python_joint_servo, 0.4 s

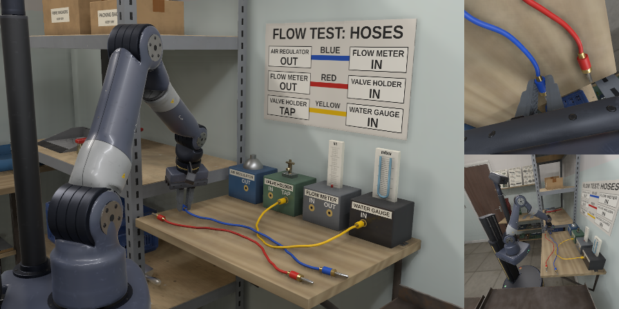R joints -51 36 92 17 44 -62, 320 399 894, -6 26 -97, -98 -20 0, 15. Torso joints 470. Base. Camera 82 -961 1345, 26 94 -21, 96 -27 1
arm.servo_j([-0.898, 0.622, 1.604, 0.297, 0.767, -1.076])
arm.gripper.move(0.015)
torso.move(0.470)
base.move(0.000, 0.000, 0.000)

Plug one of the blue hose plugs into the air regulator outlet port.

arm.servo_j([-0.891, 0.617, 1.515, 0.202, 0.807, -0.712])
arm.gripper.move(0.000)
